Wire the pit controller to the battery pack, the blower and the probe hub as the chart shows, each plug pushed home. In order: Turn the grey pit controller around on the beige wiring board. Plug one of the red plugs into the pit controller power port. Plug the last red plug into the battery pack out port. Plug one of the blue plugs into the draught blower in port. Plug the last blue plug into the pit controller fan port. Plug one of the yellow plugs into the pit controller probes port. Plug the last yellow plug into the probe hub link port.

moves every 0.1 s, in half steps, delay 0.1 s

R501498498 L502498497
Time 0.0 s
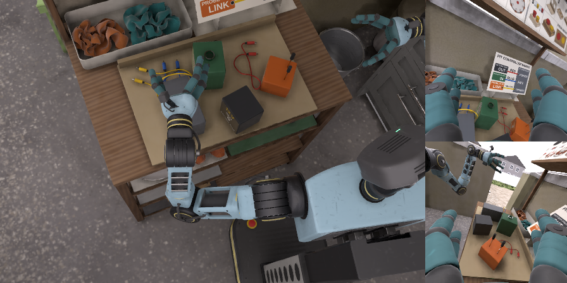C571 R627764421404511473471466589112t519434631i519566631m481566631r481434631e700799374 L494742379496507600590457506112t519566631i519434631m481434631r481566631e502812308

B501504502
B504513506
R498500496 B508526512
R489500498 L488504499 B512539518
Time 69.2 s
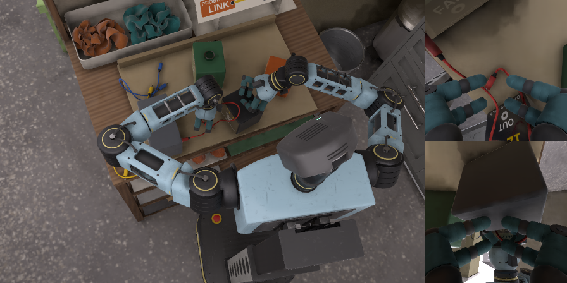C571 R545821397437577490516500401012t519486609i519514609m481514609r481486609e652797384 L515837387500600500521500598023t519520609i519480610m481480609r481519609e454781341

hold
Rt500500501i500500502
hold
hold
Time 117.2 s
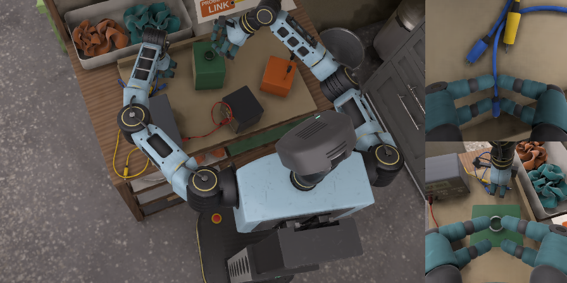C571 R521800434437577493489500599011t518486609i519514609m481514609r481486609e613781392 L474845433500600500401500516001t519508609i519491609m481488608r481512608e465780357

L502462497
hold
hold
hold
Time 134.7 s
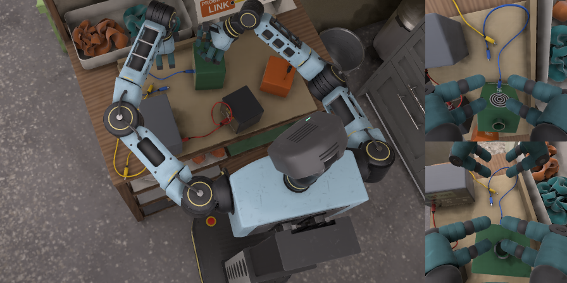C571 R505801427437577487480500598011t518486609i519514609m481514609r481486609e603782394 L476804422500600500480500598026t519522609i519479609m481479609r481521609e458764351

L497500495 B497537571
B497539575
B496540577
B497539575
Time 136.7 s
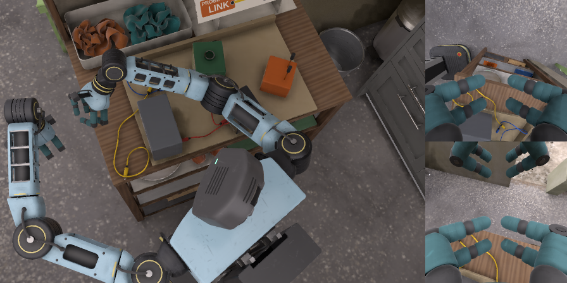C571 R423801369450577461438500579011t518486609i519514609m481514609r481486609e524782382 L400805352500600500439500579026t519522609i519479609m481479609r481521609e415764278

R504418498
R504402498
R504408498
R504426500
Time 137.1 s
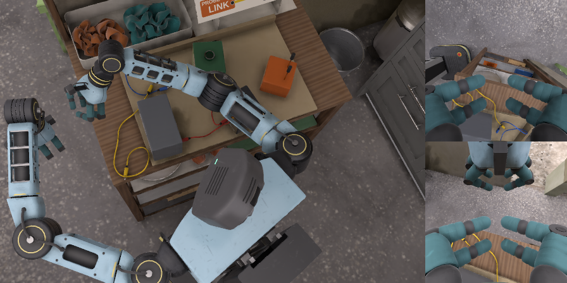C571 R423787369450577460438500579011t518486609i519514609m481514609r481486609e522776382 L400805352500600500439500579026t519522609i519479609m481479609r481521609e415764278

R504454498
hold
hold
R504498500
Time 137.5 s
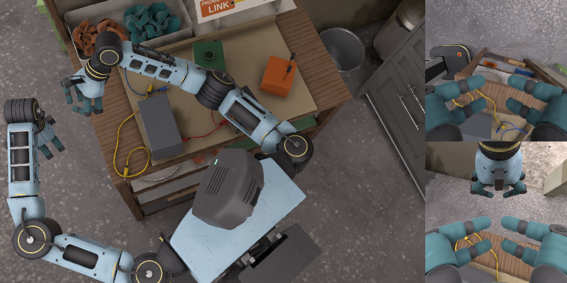C571 R423780369450577461438500579011t518486609i519514609m481514609r481486609e520770381 L400805352500600500439500579026t519522609i519479609m481479609r481521609e415764278

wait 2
R503498501503498503500
R499498507511496510500
R491496515524492520500
R484494523540486530500
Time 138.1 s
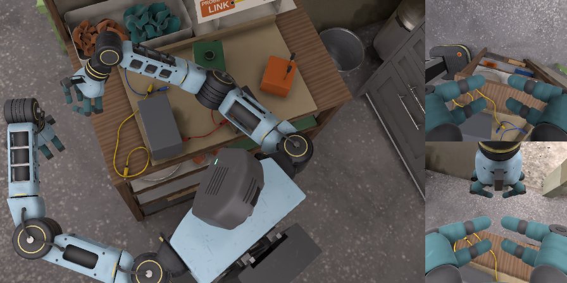C571 R423780369449577462437497578011t518486609i519514609m481514609r481486609e520770381 L400805352500600500439500579026t519522609i519479609m481479609r481521609e415764278

R476488530557478540500
R472478535576470552500
R469466534592462559500
R470450526611454566500
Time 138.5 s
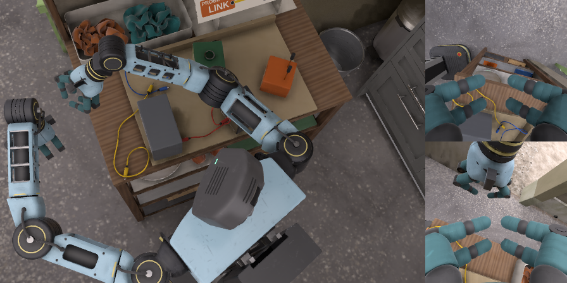C571 R418778374436574478434462564011t518486609i519514609m481514609r481486609e522771383 L400805352500600500439500579026t519522609i519479609m481479609r481521609e415764278

R475434513629448572500
R484414494647444579500e542532530
R497394475661442586500e549538531
R516378467667448594500e556540532
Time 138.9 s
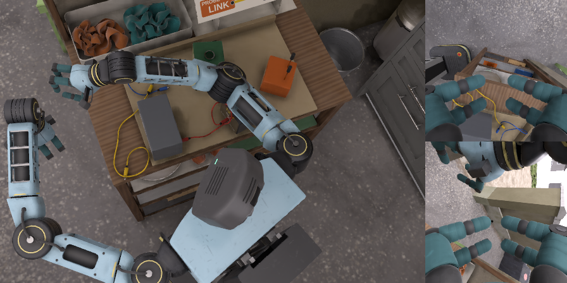C571 R412767378413548501452413497011t518486609i519514609m481514609r481486609e529775388 L400805352500600500439500579026t519522609i519479609m481479609r481521609e415764278

R536372473661460599500e560542530
R558374492644474602500e562544527
R577386516628486600500e563544522
R594406533617492599500
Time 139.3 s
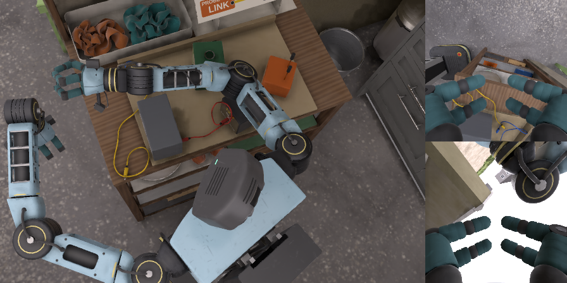C571 R416745374400492497507447415011t518486609i519514609m481514609r481486609e538781394 L400805352500600500439500579026t519522609i519479609m481479609r481521609e415764278

R609432539613498596500
R621464529616502593500e558534511
R622500509625504589500
R608538482644506587500
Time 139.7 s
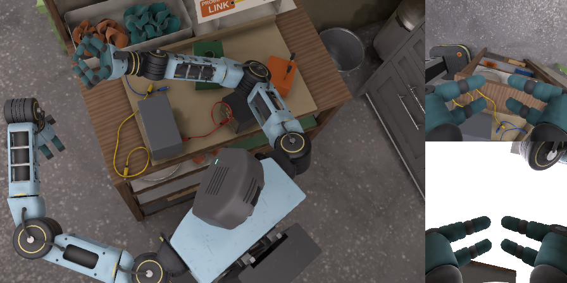C571 R433731379418450472518523404011t518486609i519514609m481514609r481486609e550787397 L400805352500600500439500579026t519522609i519479609m481479609r481521609e415764278

R580582458667508585500e508484507
R540626447689506584500e479454507
R508656459699498577500e459430505
R491666489697484567500e445408500
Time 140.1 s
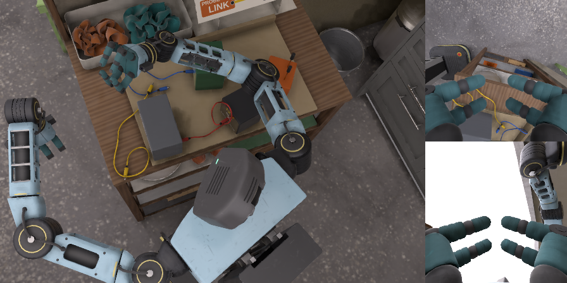C571 R449742372440462430483592464011t518486609i519514609m481514609r481486609e554786399 L400805352500600500439500579026t519522609i519479609m481479609r481521609e415764278

R492658530688472554500e438402495
R502636569675460538500e441398487
R518606599657454524500e448402482
R533572619638452508500
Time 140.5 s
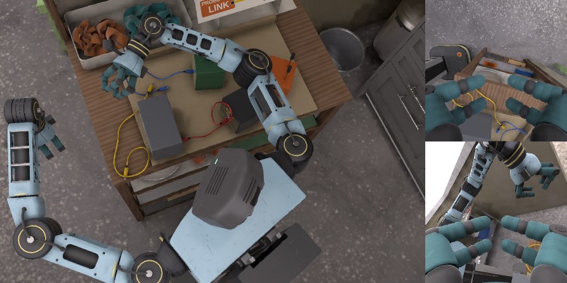C571 R447771374452534419448563557011t518486609i519514609m481514609r481486609e546771398 L400805352500600500439500579026t519522609i519479609m481479609r481521609e415764278

R547540624618454495500
R554512620599460486500
R556492606581466481500
R552482586562474481500
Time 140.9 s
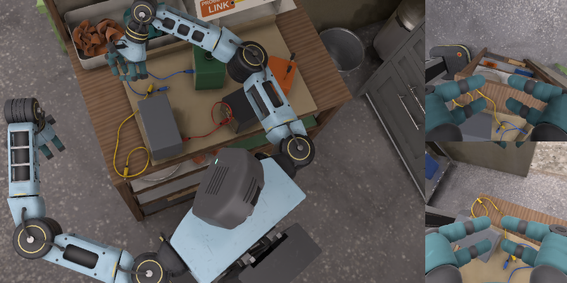C571 R455783398472586456426510567011t518486609i519514609m481514609r481486609e539755394 L400805352500600500439500579026t519522609i519479609m481479609r481521609e415764278

R542480564545480484500
R530484542530488489500
R515490519
R507494506
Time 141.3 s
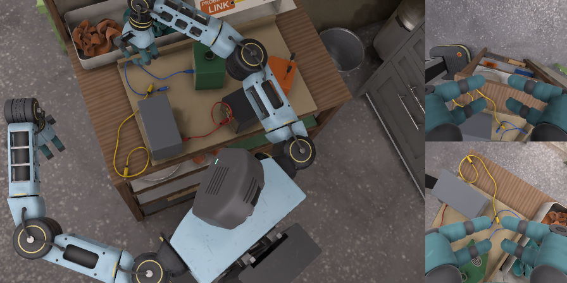C571 R462780410483596476420501559011t518486609i519514609m481514609r481486609e538750392 L400805352500600500439500579026t519522609i519479609m481479609r481521609e415764278

R504498498502500499500
R503498497
hold
hold
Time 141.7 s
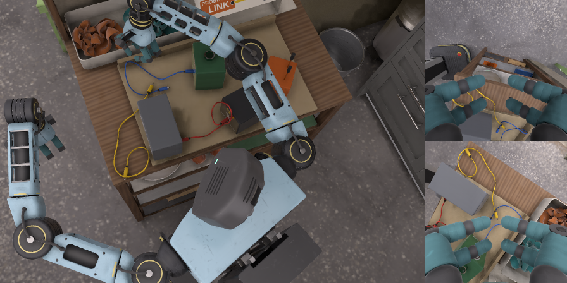C571 R463780411485597479419500559011t518486609i519514609m481514609r481486609e538749392 L400805352500600500439500579026t519522609i519479609m481479609r481521609e415764278

hold
hold
R503500497
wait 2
R503526497t500498500i500502500m500502500r500498500
R503556497t500494500i500506500m500506500r500494500
R504592498
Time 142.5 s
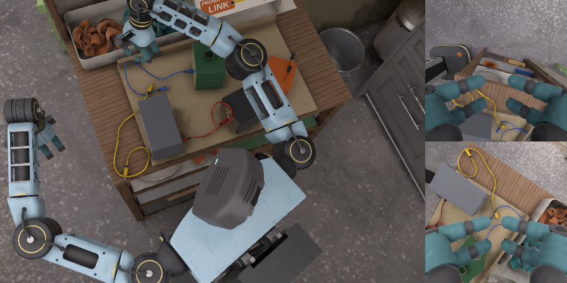C571 R462780410485597479419500559012t518486609i519514609m481514609r481486609e538749392 L400805352500600500439500579026t519522609i519479609m481479609r481521609e415764278

R504614500m500504500
R504626500
R504628498
R503626497
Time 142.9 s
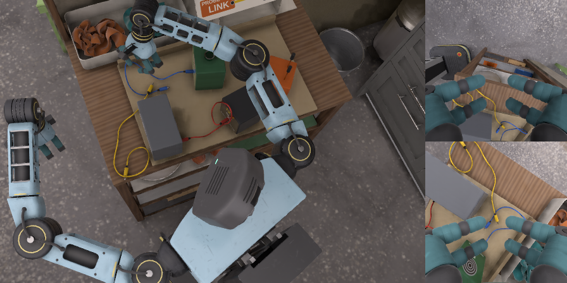C571 R462798411485597479419500559023t518480609i519519609m481519609r481480609e542758396 L400805352500600500439500579026t519522609i519479609m481479609r481521609e415764278

R505622496
R505602496
R504576498
R504544498
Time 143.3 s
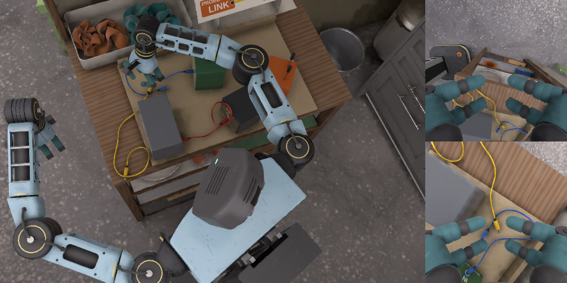C571 R463821410485597479419500559023t518480609i519520609m481519609r481480609e544769398 L400805352500600500439500579026t519522609i519479609m481479609r481521609e415764278

hold
hold
hold
R502498499
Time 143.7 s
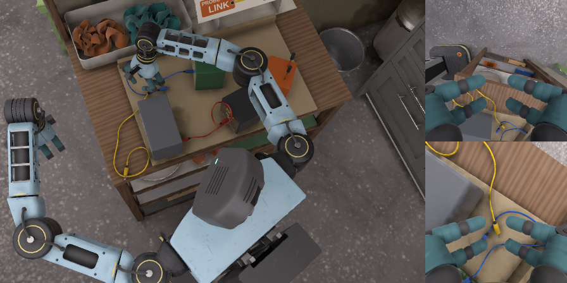C571 R463825410485597479419500559023t518480609i519520609m481519609r481480609e544770398 L400805352500600500439500579026t519522609i519479609m481479609r481521609e415764278

hold
R503510501500496500500t500502499i500498499m500498499r500502499
R505532502502490499500t500504497i500493496m500493496r500507496
R508554503502484499500t500502499i500497498m500497498r500503498
R510566502504480500500t500504498i500493496m500493496r500507496
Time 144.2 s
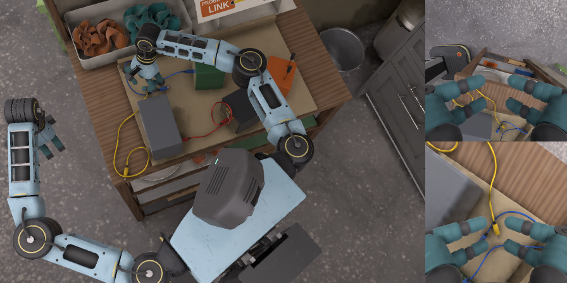C571 R463828411486597479417500556018t518483608i519517608m481516608r481483608e544771398 L400805352500600500439500579026t519522609i519479609m481479609r481521609e415764278

R510568502503482501500t500499502i500502502m500502502r500498502
R508564503503484501500
R507558501502488499500m500504503
R504552500
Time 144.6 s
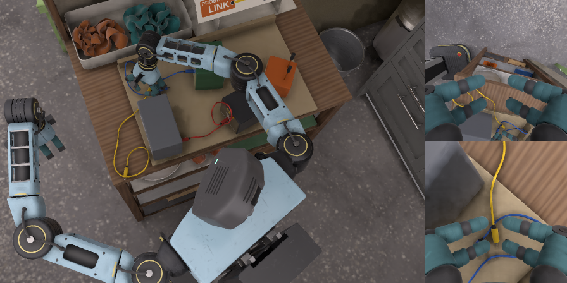C571 R464841412488597478411500546018t518482609i519517609m481517608r481483609e542777396 L400805352500600500439500579026t519522609i519479609m481479609r481521609e415764278

R504544498
R504534498e491526491
R504522498e494524492
hold
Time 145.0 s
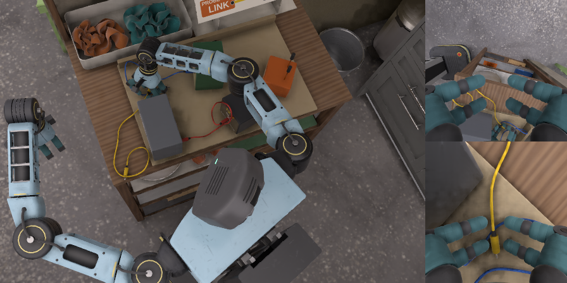C571 R464847412489597479411500545019t518482609i519517609m481517609r481482609e541780395 L400805352500600500439500579026t519522609i519479609m481479609r481521609e415764278

hold
hold
hold
hold
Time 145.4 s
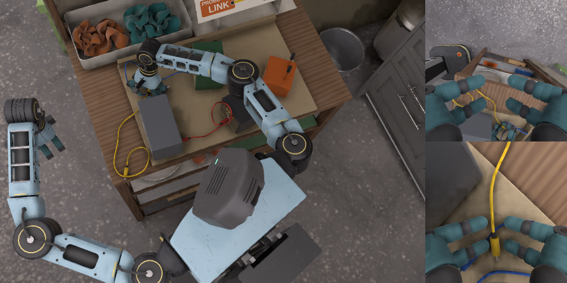C571 R464848412489597479411500545019t518482609i519517609m481517609r481483609e541782395 L400805352500600500439500579026t519522609i519479609m481479609r481521609e415764278

hold
hold
Rr500499501
Rt500505500i500495500m500495500r500504501
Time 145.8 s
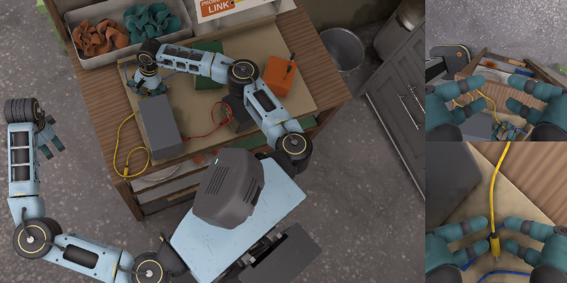C571 R464848412489597479411500545019t518482609i519517609m481517609r481483609e541782395 L400805352500600500439500579026t519522609i519479609m481479609r481521609e415764278

R502500499r500505500
Rt500505500i500495500m500495500r500505500
Rt500505500i500495500m500495500r500505500
Rt500505500i500495500m500495500r500505500
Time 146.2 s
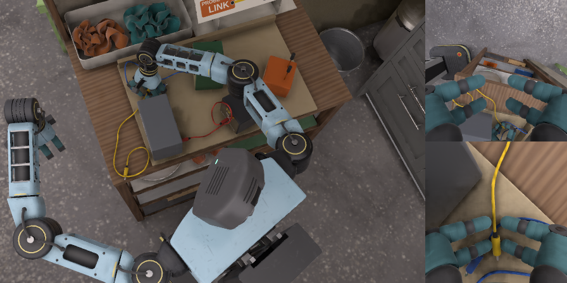C571 R464848412489597479411500545009t518487609i519513609m481513609r481487609e541782395 L400805352500600500439500579026t519522609i519479609m481479609r481521609e415764278

Rt500505500i500495500m500499500r500500501
Rt500505500i500495500m500501500r500499500
Rt500505500i500495500m500501499
Rt500505500i500495500
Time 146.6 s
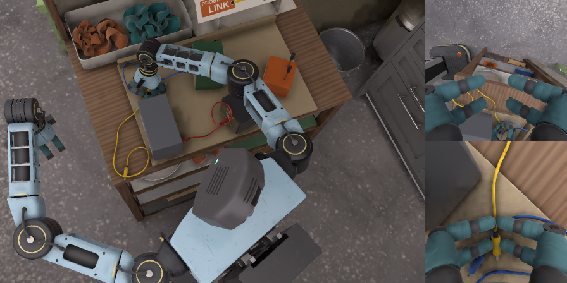C571 R464848412489597479411500545000t518493609i519507609m481513610r481488609e541782395 L400805352500600500439500579026t519522609i519479609m481479609r481521609e415764278

Rt500505499i500495499
Rt500506499i500494499
Rt500502498i500497498
Rt500503497i500495496m500496498r500503499
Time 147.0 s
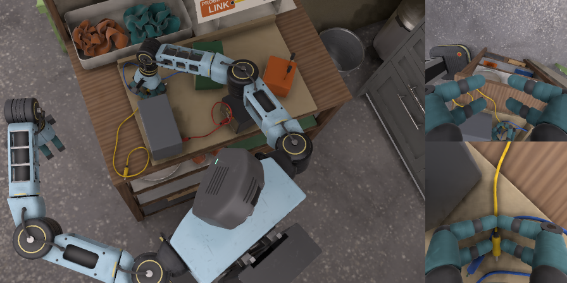C571 R464848412489597479411500545000t519495611i519507612m481513609r481487609e541782395 L400805352500600500439500579026t519522609i519479609m481479609r481521609e415764278

Rt500505495i500492493m500493496r500506497
Ri500492493
Ri500492494
Rt500504497i500494496m500497498r500503498
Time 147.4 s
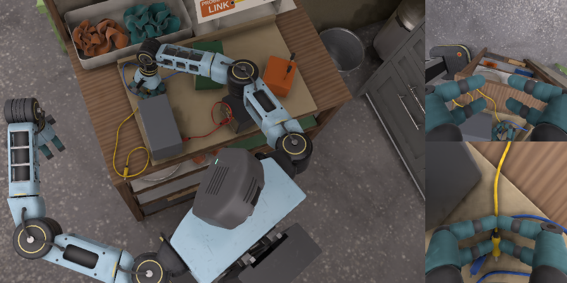C571 R464848412489597479411500545000t519495610i519506610m481511608r481489608e541782395 L400805352500600500439500579026t519522609i519479609m481479609r481521609e415764278

hold
hold
hold
R504494498
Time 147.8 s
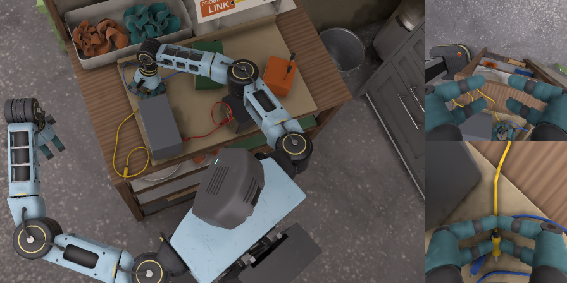C571 R464848412489597479411500545000t519495610i519506610m481511608r481489608e541782395 L400805352500600500439500579026t519522609i519479609m481479609r481521609e415764278

R502488499
R503478501
R503470501
R503466501
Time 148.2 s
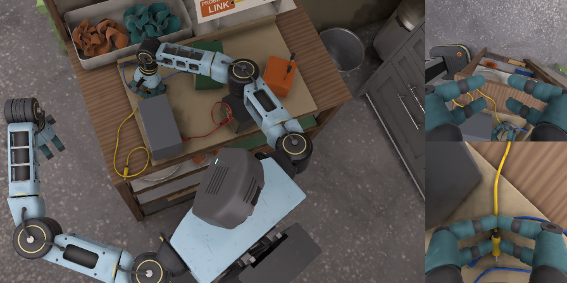C571 R464846412489597479411500545000t519495610i519506610m481511608r481489608e541781395 L400805352500600500439500579026t519522609i519479609m481479609r481521609e415764278

R503464501
R504474500
R504486500
hold
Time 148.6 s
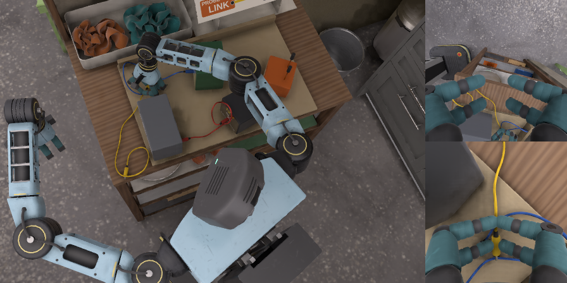C571 R464841412489597479411500545000t519495610i519506610m481511608r481489608e542779396 L400805352500600500439500579026t519522609i519479609m481479609r481521609e415764278

hold
hold
R504468498 Lt500495500i500505500m500505500r500495500
R504438498 L507498501502500499500
R504408498500502500500 L530502513506500493500t500495500r500495500
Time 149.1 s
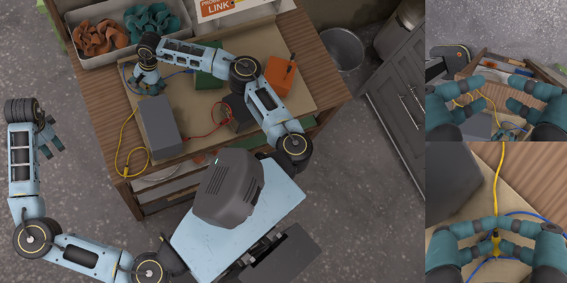C571 R464840412489597479411500545000t519495610i519506610m481511608r481489608e542778396 L400805352500600500439500579025t519521609i519480609m481480609r481520609e415764278

R505398498499508498500 L558504527510498489500t500499500i500501500m500501500r500499500
R514406498499528492500 L589508543516498482500t500498499i500503499m500503499r500497499
R524422500497550488500 L610510554521498478500t500498500i500502500m500502500r500498500
R532452503496570482500 L621512560522498475500t500498499i500502499m500502499r500497499
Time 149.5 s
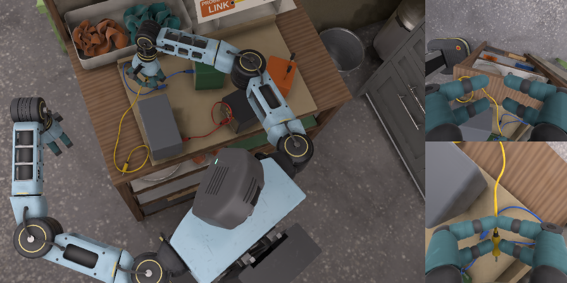C571 R465823412489597480416502554000t519495610i519506610m481509607r481491607e545770398 L410806358507600506438499578016t519516609i519484608m481484608r481516609e416766279

R535476504495582480500i500493495m500498499r500502499 L624512563523496472500t500496498i500505497m500505497r500495497
R537492503495586480500t500504496i500492494m500498499r500502499 L624512563523496472500t500499500i500501500m500501500r500499500
R537498503497588479500t500505496m500498499r500503499 L624512563524498471500t500498499i500503499m500503499r500497499
R537500503498586481500i500491494m500498499 L624512561524498471500t500501501i500498502m500498502r500502502
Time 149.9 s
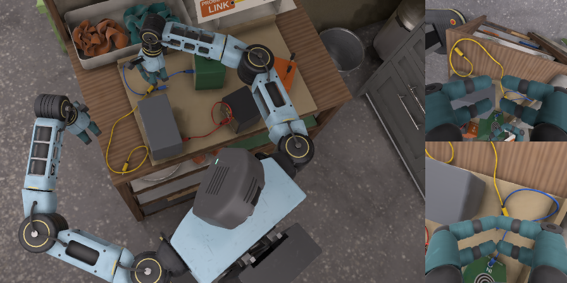C571 R470818413491598482445510583000t519495610i519506610m481507606r481492606e549768400 L429808367520596518436499577009t519513608i519488607m481488607r481512607e417770282

R537500503498588481500i500491493m500497498r500502498 L624512561524498471500t500501501
R537498503499588483500t500505496r500502499 L624512563523498472500i500498502
R537498503499588483500 L623514563523496472500m500499501
R537498503500588485500m500498499 L622514562523496472500
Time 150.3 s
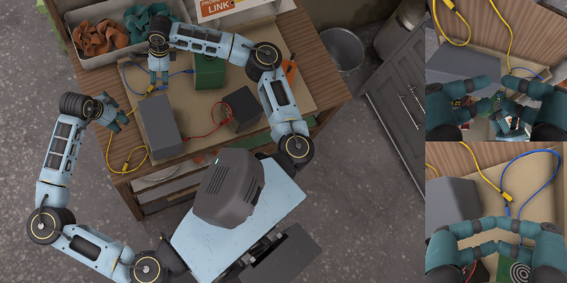C571 R476818414493599486495514599000t519495610i519506610m481506606r481493606e554768401 L450810379534589530435499576012t519514609i519486609m481486608r481514609e419775287

R537500505500588485500 L615516556523496472500
R537500503500588485500 L586522540517498479500
R536500502500588485500 L553532525511500486500
R533498501502588486500 L524538509
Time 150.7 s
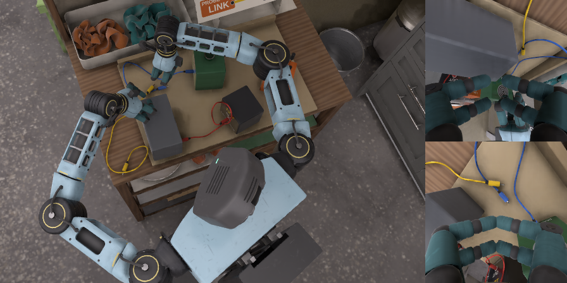C571 R483818416495599489546512588000t519495610i519506610m481506606r481493606e560767402 L469812389546579541434500575012t519514609i519486609m481486609r481514609e424782294

R531498497502588486500 L507536501
R527498488503588488500 L501524497
R525498478503588488500
R522498470504588489500 L501502497
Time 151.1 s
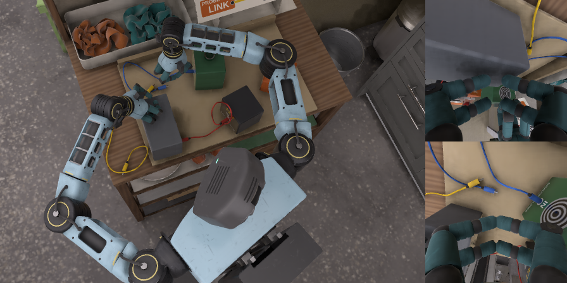C571 R488818416498600492585506552000t519495610i519506610m481506606r481493606e564766403 L472818391549577542434500575012t519514609i519486609m481486609r481514609e425786294

R520498467504590489500
R518498468505590491500
R518500468505590491500
R518500468507588492500
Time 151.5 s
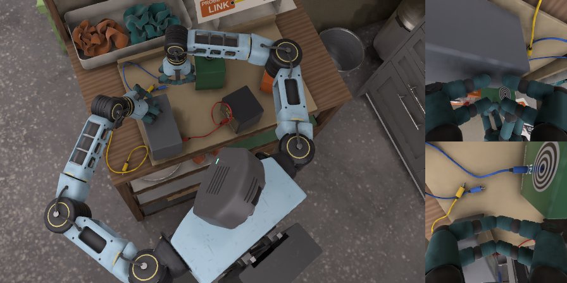C571 R492818411500600495600500502000t519495610i519506610m481506606r481493606e568766403 L472819391549577542434500575012t519514609i519486609m481486609r481514609e425786294

R520500467507588492500
R520498467506588495500
R520498467506590495500
R519500469506590495500
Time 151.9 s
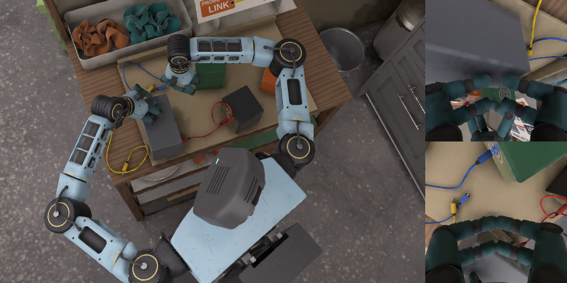C571 R495818406502600499587497451000t519495610i519506610m481506606r481493606e570766403 L472819391549577542434500575012t519514609i519486609m481486609r481514609e425786294

R518504468508588494500
R517522470507580497500e504502500
R515544474507570497500e500510500
R510564483504548498500e501518502
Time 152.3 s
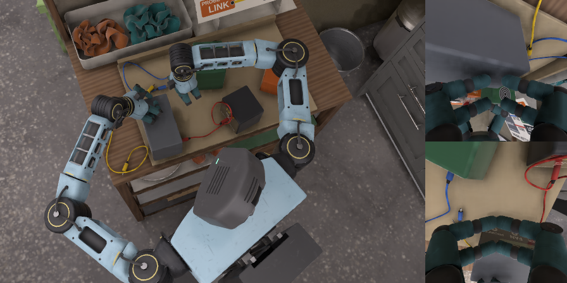C571 R498820400505600502547500412000t519495610i519506610m481506606r481493606e572766403 L472819391549577542434500575012t519514609i519486609m481486609r481514609e425785294

R507574490502526499500
R503576497
R501576497
R501570497
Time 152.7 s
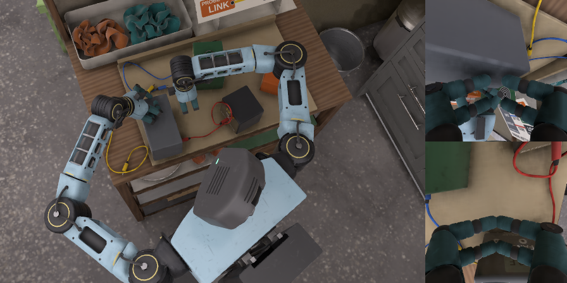C571 R499831399506600503532500405000t519495610i519506610m481506606r481493606e572769403 L472819391548577542434500575012t519514609i519486609m481486609r481514609e425786294

R501562497
R501542497
R501520497
hold
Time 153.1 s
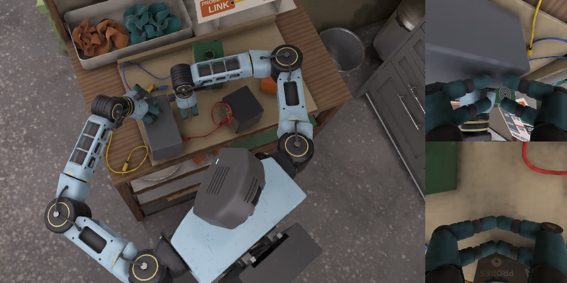C571 R499843399506600502532500405000t519495610i519506610m481506606r481493606e571774403 L472819391548577542434500575012t519514609i519486609m481486609r481514609e425786294

hold
hold
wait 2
R497498499
L498498496
